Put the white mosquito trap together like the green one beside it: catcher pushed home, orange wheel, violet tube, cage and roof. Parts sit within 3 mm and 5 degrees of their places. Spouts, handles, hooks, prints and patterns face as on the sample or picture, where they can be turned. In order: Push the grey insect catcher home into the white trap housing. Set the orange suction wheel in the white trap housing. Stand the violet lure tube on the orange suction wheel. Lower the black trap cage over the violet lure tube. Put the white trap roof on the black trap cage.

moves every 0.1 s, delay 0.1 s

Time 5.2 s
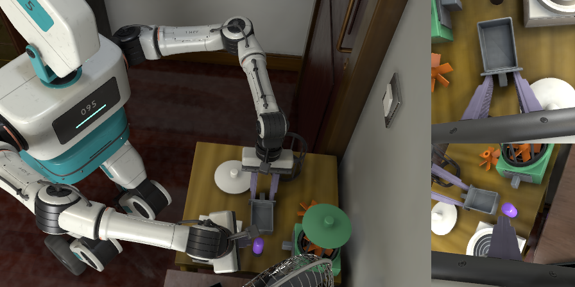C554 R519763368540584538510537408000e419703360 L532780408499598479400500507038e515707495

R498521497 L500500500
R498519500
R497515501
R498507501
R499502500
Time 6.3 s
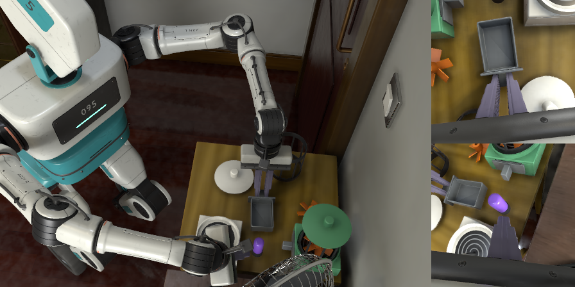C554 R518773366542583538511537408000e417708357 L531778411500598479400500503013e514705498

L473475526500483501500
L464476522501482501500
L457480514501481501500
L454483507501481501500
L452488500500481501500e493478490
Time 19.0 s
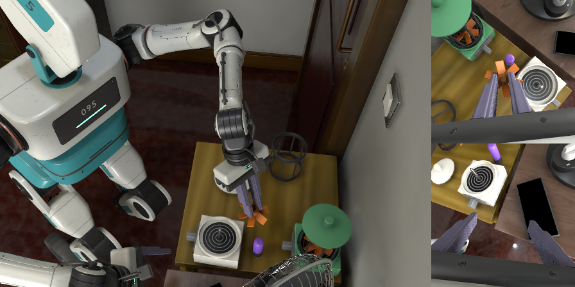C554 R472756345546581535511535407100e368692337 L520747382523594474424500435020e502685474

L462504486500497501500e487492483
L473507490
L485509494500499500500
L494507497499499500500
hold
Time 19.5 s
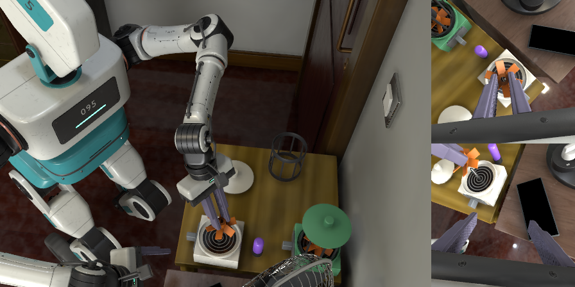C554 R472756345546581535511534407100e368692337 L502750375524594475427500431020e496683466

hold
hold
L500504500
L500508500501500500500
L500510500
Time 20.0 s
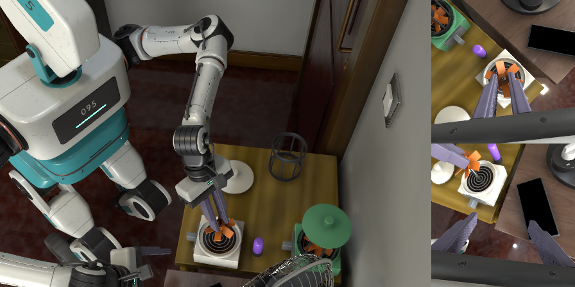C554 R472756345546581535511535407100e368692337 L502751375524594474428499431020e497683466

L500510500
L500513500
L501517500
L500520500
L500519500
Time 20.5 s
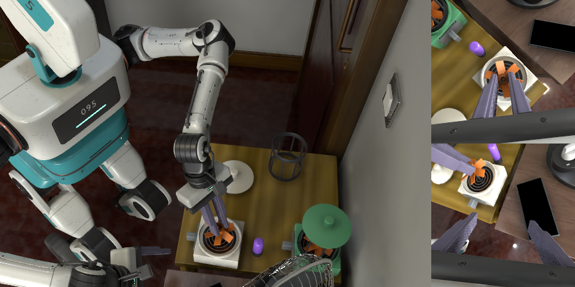C554 R472756345546581535511535407100e368692337 L502759375524594475428500431020e498686465

L500515500e501503499
L500511500
hold
hold
hold
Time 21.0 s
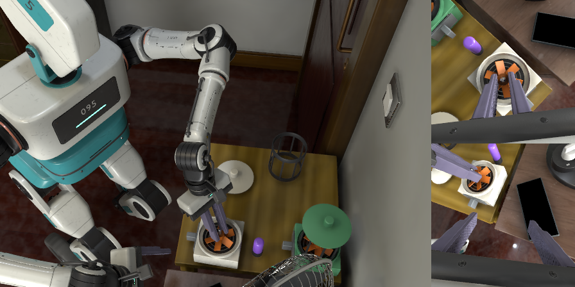C554 R472756345546581535511535407100e368692337 L502765375524594475428500431020e499688464

L500501500500500500526
hold
hold
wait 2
L500500500
hold
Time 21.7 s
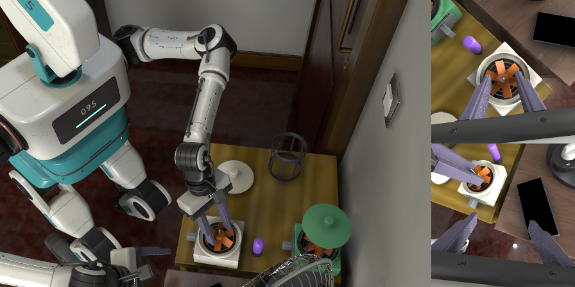C554 R472756345546581535511535407100e368692337 L502766375524594475428500431046e499688464

hold
L499490501
L498480503
L498473503500498500500
L502472502500495500503
L516477498500491500500
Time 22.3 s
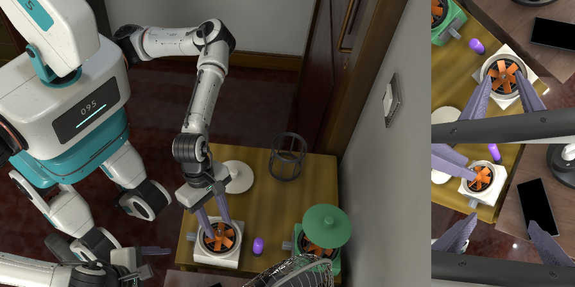C554 R472756345546581535511535407100e368692337 L501757376524594475429500429046e498685466

L529486495500487501500e493499490
L539495492501483500500e491505482
L542501490500482500500e492511477
L537512491500483500500
L530519493500485499500
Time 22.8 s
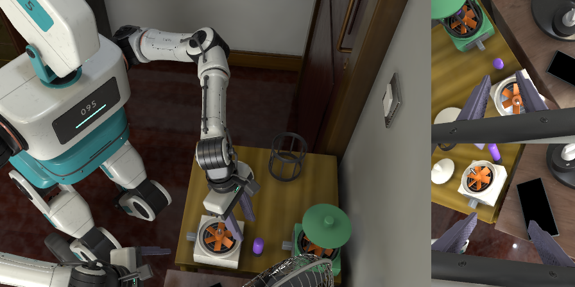C554 R472756345546581535510534407100e368692337 L519752372529594484452500412049e494686459

L517520496500489499500
L507515498499493499500
L502508500499496499500
L500503500
hold
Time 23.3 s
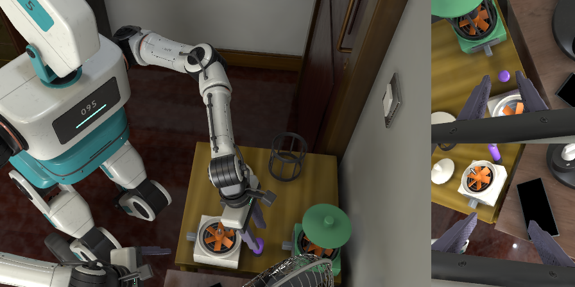C554 R472756345546581535511534407100e368692337 L525760371532594488466500406049e493693453

hold
L501507500
L503516499
L504522498
L504523498
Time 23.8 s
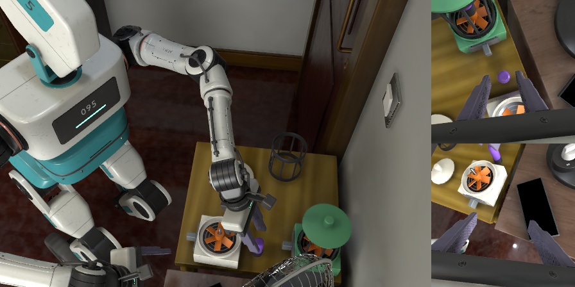C554 R472756345546581535511535407100e368692337 L526765371532594488466500406049e493695453

L503521499
L503516499500500500460
L502509499500500500460
L500503500500501500460
L500501500
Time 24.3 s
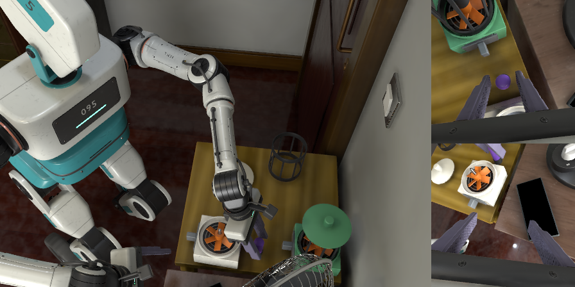C554 R472756345546581535511535407100e368692337 L528773370532594488466500406047e494700451

L500500500500500500464
hold
hold
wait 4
L498491500e497492500
L496479501
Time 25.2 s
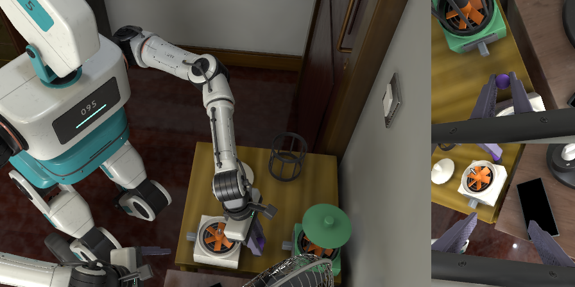C554 R472756345546581535511535407100e368692337 L527773370532594488465500406024e495700452

L492466502
L488459503
L484454503
L479453504e488474503
L473459505
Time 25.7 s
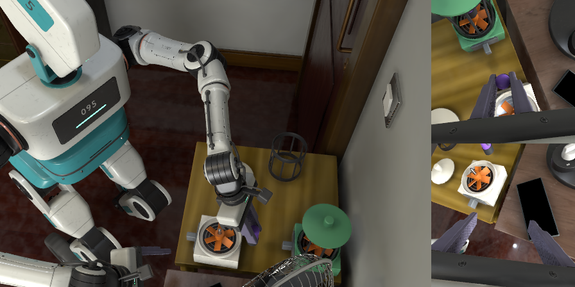C554 R472756345546581535511535407100e368692337 L522755371532594488465500406024e492690454

L470470506
L467488507
L467502507
L477511505
L488514502e500499500
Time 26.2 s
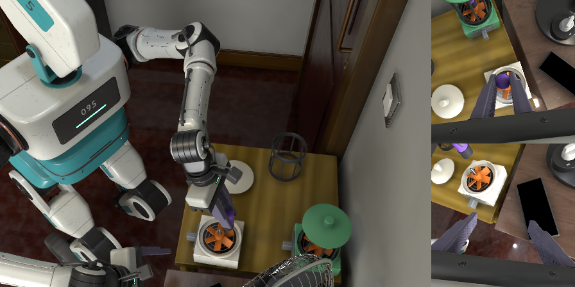C554 R472756345546581535511535407100e368692337 L506743374533594488465500406024e488680457

L496511500
hold
hold
hold
L500504500
L500508500
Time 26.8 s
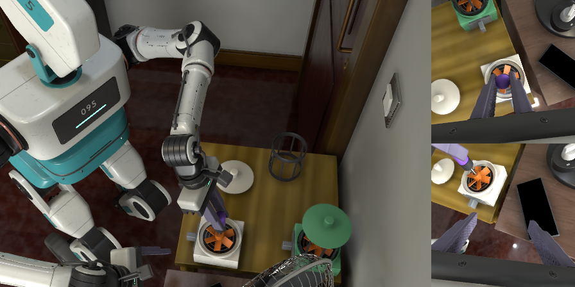C554 R472756345546581535511535407100e368692337 L503747375532594488465500406024e488680457

L500509500
L500509500
L500510500
L500511500
L500514500
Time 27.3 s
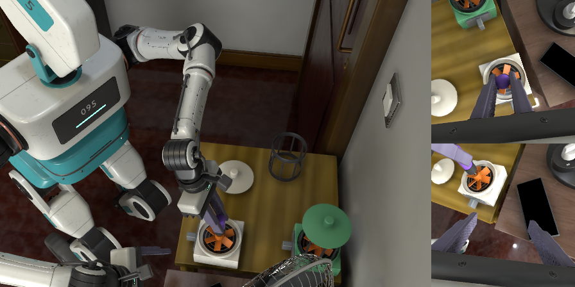C554 R472756345546581535511534407100e368692337 L503751375532594488465500406024e489682457

L500513500
L500511500
hold
hold
hold
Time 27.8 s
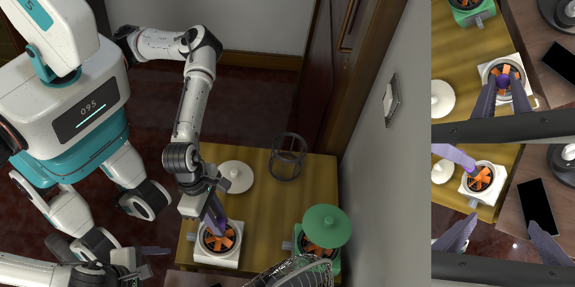C554 R472756345546581535511534407100e368692337 L502754375533594488466500406024e490683457

L500509501
L500512501
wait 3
L500506501
L500502501502500501524
hold
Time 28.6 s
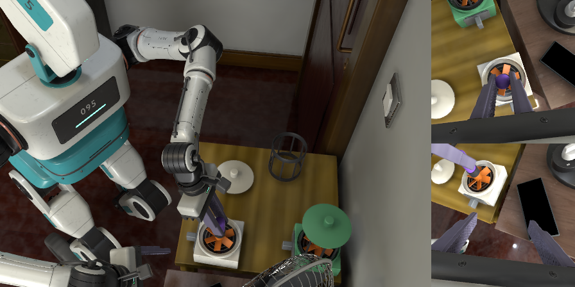C554 R471756345546581535511534407100e368692337 L502754375533594487466499406024e490683457

L500501501
hold
hold
hold
hold
hold
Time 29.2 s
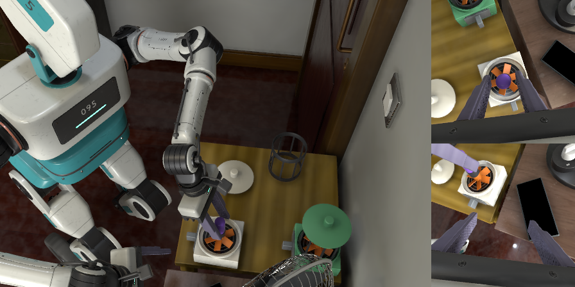C554 R472756345546581535511535407100e368692337 L502754375532594489466501406048e490683457

L499491500e496493503
L497481501
L495471502
L496465504500501500540
L503462513500502500540
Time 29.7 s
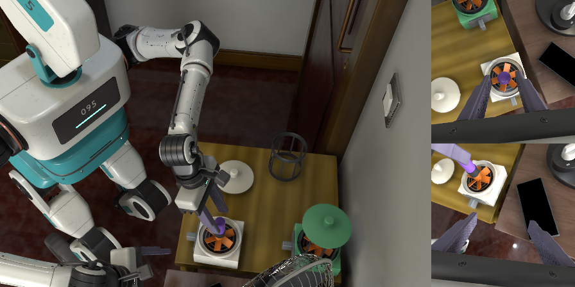C554 R472756345546581535511535407100e368692337 L501745375532594489465500406048e488680458

L512463523500502500540
L521471532500502500540e511486534
L527480537500503500540e515490540
L532488540500503500532e518496542
L534493541501502500500e518501541
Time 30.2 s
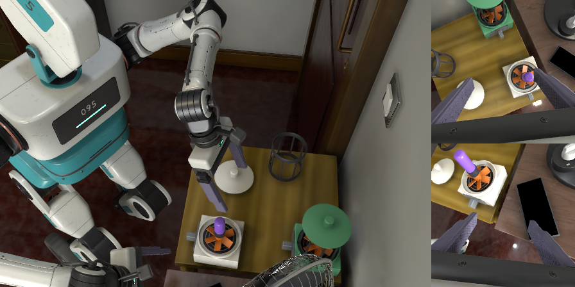C554 R472756345546581535511535407100e368692337 L511729391532594486461500408127e492673472

L534496541501502500500e516504540
L534498541501503500500e515506540
L535501541500503500500e513509539
L534504540500502500500e511511538
L534507540501502500500e510513536
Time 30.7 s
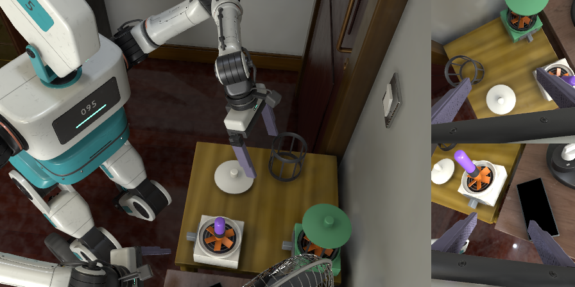C554 R472756345546581535511535407100e368692337 L530728413531594485456500410128e501675495

L534511539501503500500e509515534
L532519537e507518533
L529525534500502500500e506519530
L522530526500502500500
L514533517500502500500
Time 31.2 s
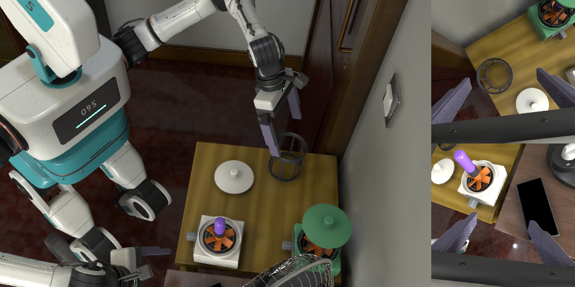C554 R472756345546581535511535407100e368692337 L547737433530594483452500413128e506684514

L507529509
L503520503501501500500
L501510501
hold
L500500500
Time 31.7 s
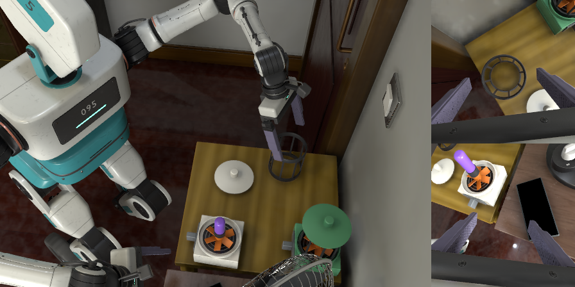C554 R472756345546581535511535407100e368692337 L550749436529594483450500414128e508691519

hold
L500502499
L501510499
L502518498499500499500
L503521498
L503518498500500500460e502504499
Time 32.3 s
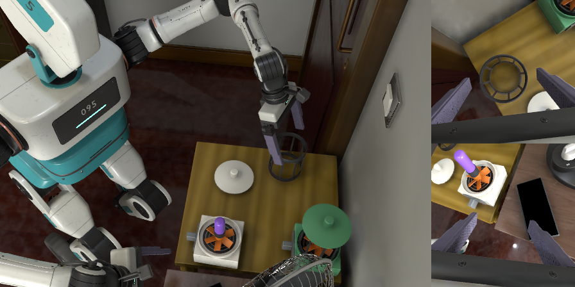C554 R472756345546581535511535407100e368692337 L550754436530594483450500414128e508693519

L502511499500500500460e501500498
L501504499500500500460
L500501500
L500501500500500500460
L500500500500500500460
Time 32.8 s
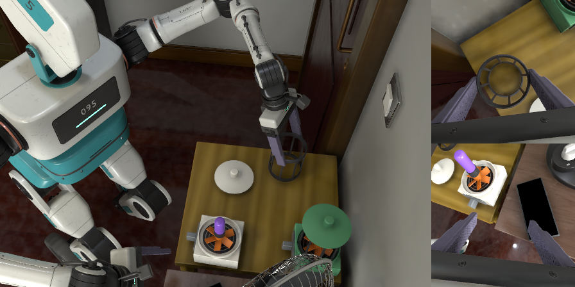C554 R472756345546581535511535407100e368692337 L551758435530594483450500413096e509694519

L500500500500500500490
L500500500500500500490
L500500500500500500490
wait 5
L498492498
L495482494500499500500
L490472488500498500500
L487466484500497500500
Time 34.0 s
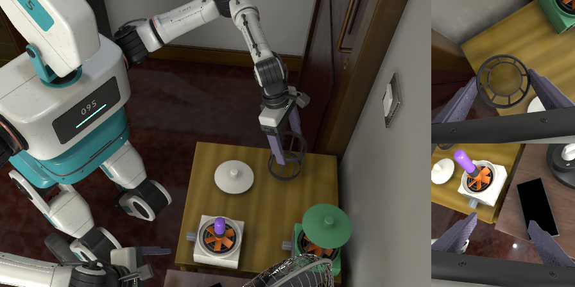C554 R472756345546581535511534407100e368692337 L550754434530594483450500413096e509692518

L484461479500497500500e493478479
L481459476500497500500e491476475
L479460474500496500500e490477472
L478462472500496500500e489478470
L476465470500497500500e487480468
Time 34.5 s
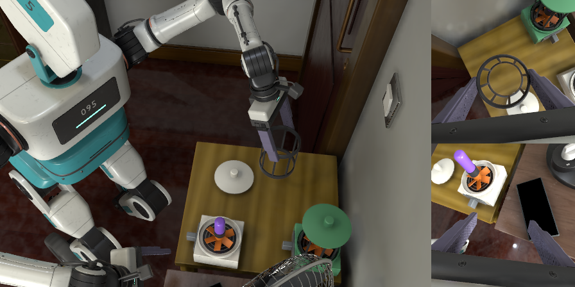C554 R472756345546581535510534407100e368692337 L541734423531594485456500410096e505681506

L475469468500497500500e485482466
L473473465499496499500e484484464
L471479463500496499500e482486462
L470486462500497500500e481490460
L469492460499497500500e481495459
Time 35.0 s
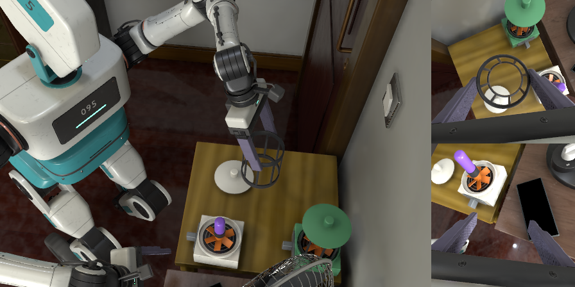C554 R472756345546581535510534407100e368692337 L527718405532594488463501407096e496671486

L468498459500496500500e478499459
L468502459500496500500e476501458
L469504461499497500500e477504461
L472507465499497500500e478507465
L479511473e483507474
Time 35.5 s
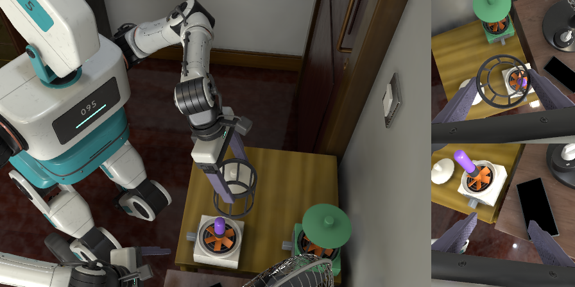C554 R472756345546581535510534407100e368692337 L509717383533594490469501405096e484671463

L487515482500499500500
L494523492499499500500
L499531498
L501536500500500500500
L500537500
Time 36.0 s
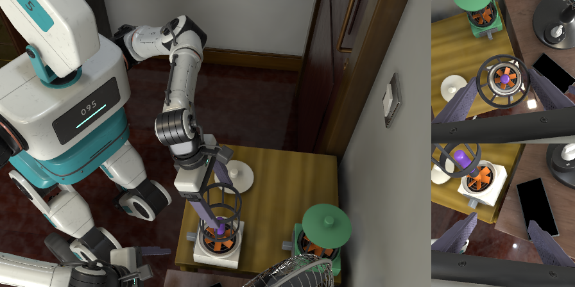C554 R472756345546581535511534407100e368692337 L502727374533594490472500404096e481675456

L500530500e508506502
L500519501
L500509500
L500503500
L500500500
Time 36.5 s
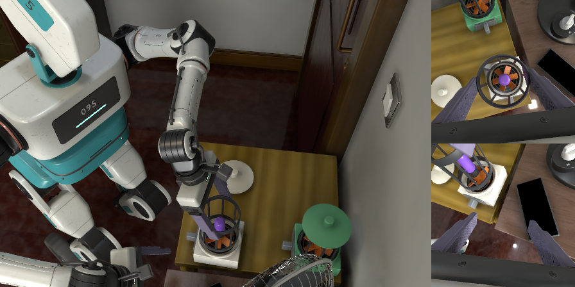C554 R472756345546581535511535407100e368692337 L502741375533594490472500404096e485678456

hold
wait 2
L500504500
L500508500
L501509501
L500508500
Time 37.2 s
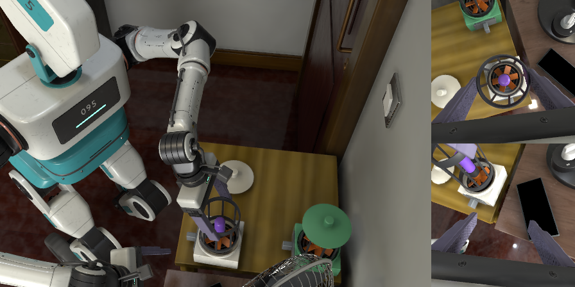C554 R472756345546581535511535407100e368692337 L502743375533594491472500404096e486679456

L500508500
L500508500
hold
hold
hold
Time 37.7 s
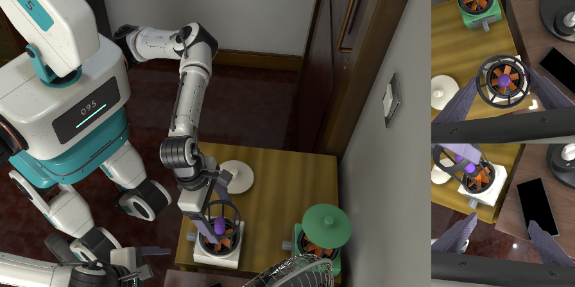C554 R472756345546581535511534407100e368692337 L503746375533594490472500404096e487680456

L500502500500500500528
hold
hold
hold
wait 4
L498491500
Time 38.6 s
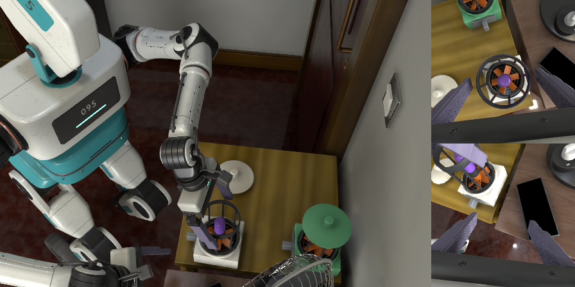C554 R472756345546581535511535407100e368692337 L503747375533594491472500404124e487680456

L495482502
L484479506500501501500
L475481513500501502460e494483511
L472487526501501502460
L476493538501501503460
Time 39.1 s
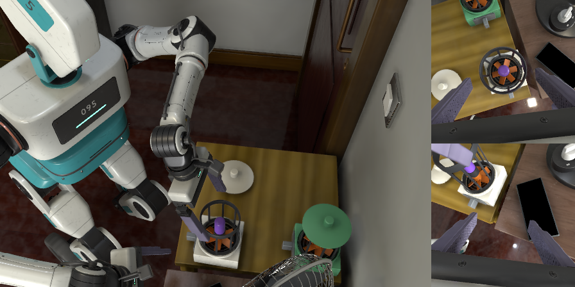C554 R472756345546581535511535407100e368692337 L496739378532594490471500404124e485675459

L488499547501501504500
L501505551502501504460e520494544
L511512550502501504461e521500544
L517519546502501504500e522508543
L521526541502501504500e522514538
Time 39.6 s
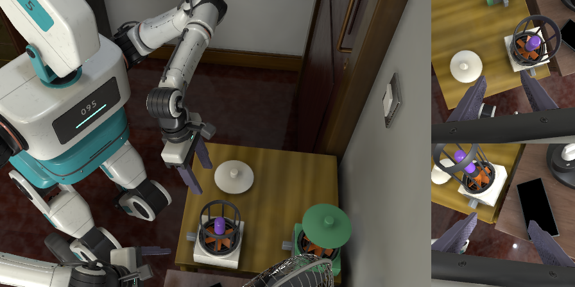C554 R472756345546581535511535407100e368692337 L492739402527596491469499405056e494670481

L523531537502501504500
L525534531502501504500
L526537527502501503500
L523535522502501503500
L520531518e509516515
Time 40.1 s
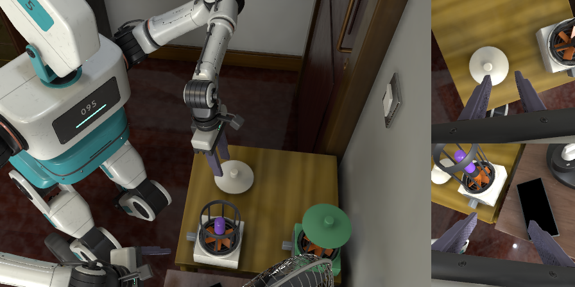C554 R472756345546581535511535407100e368692337 L505756421520598492466500406046e505681499

L516524512501500502500e505511510
L511516508
L505508504
hold
hold
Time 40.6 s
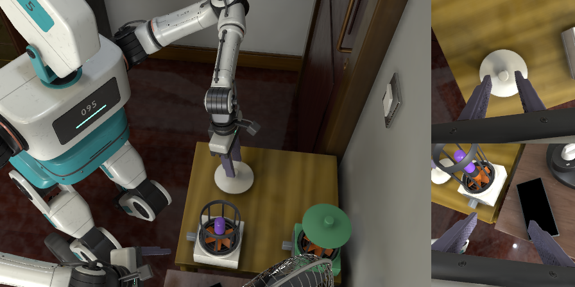C554 R472756345546581535510535407100e368692337 L512768427516598494466500406046e508687505

hold
hold
L501508500
L502516499
L502518499
L501516500500501500460
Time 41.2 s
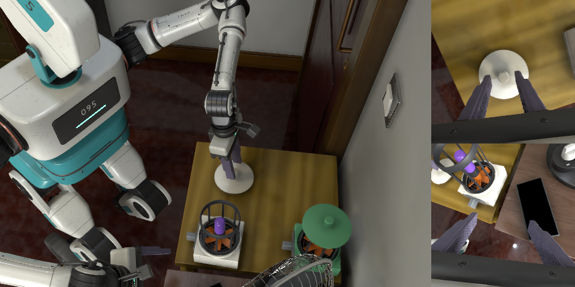C554 R472756345546581535511534407100e368692337 L513771427517598494466500406046e509689504

L500510500500501500460
L500504500500500500460
L500501500500499500461
hold
hold
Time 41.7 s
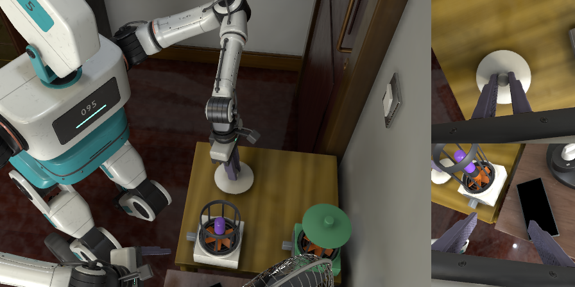C554 R472756345546581535511534407100e368692337 L513776427517598494466500406021e510690503

hold
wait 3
L500491498
L499481495
L498470491
L497462487e492483491
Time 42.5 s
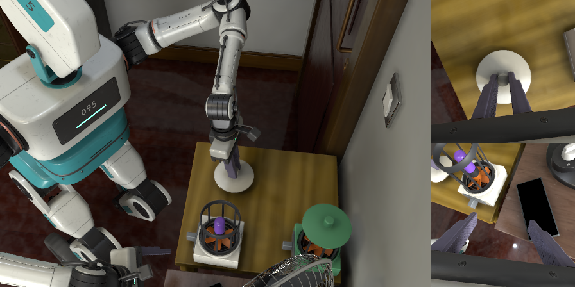C554 R472756345546581535511535407100e368692337 L512770425516598494466500406021e509689503

L496456483e490480487
L496453480e489481483
L496454477e488482480
L495454475e487483477
L494456472e486484473
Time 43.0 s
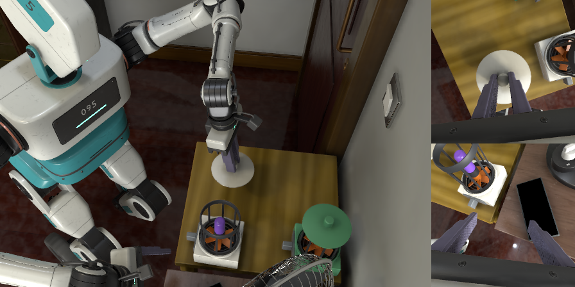C554 R472756345546581535510534407100e368692337 L510746415516598494466500406021e504680495

L493460469e484486468
L492467463e482490462
L491474458e479495456
L490486453e478501452
L490496451e477507450
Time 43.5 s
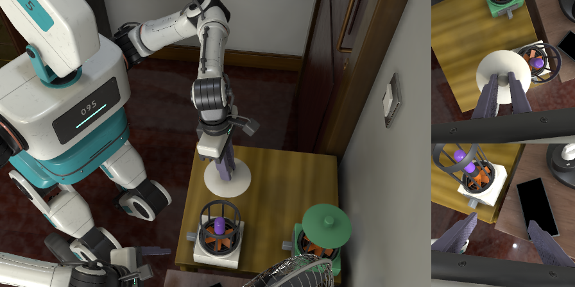C554 R472756345546582535510534407100e368692337 L506727395516599495466500406021e494673476

L492504454e477511454
L493508461
L496511475
L499512487
L501508496
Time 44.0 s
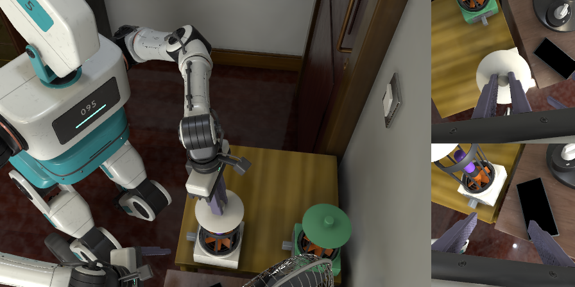C554 R472756345546581535511534407100e368692337 L501731375517598495466501406021e483679453

hold
hold
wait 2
L500504500
L501508500
L501510500
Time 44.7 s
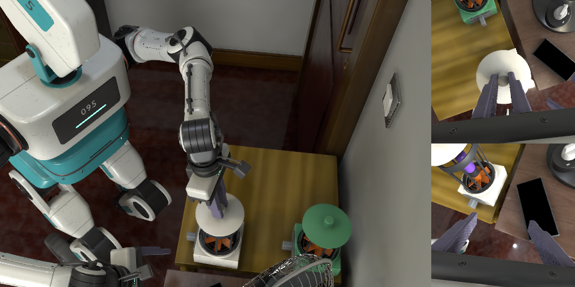C554 R472756345546581535511535407100e368692337 L502733375517598494466500406021e484680453

L500508500
L499508500
L500509500
L500511500
L500511500
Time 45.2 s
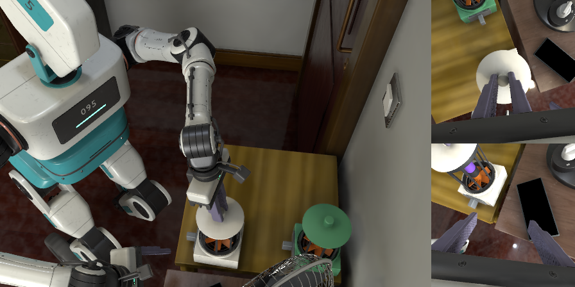C554 R472756345546581535511534407100e368692337 L502737375517598494466500406021e486682453

L500512500
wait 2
L500507500
L500502500500501501525
L500501500
L500501500500500500500
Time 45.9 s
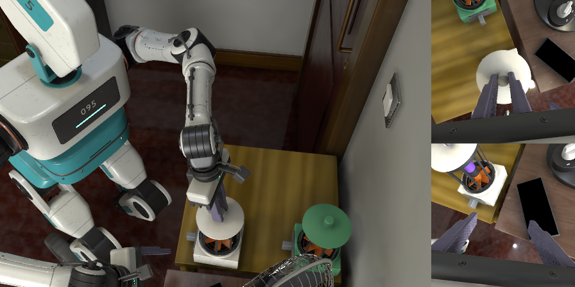C554 R472756345546581535511535407100e368692337 L502737375517598494466500406021e486682453

hold
hold
hold
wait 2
L499491500
L498482501
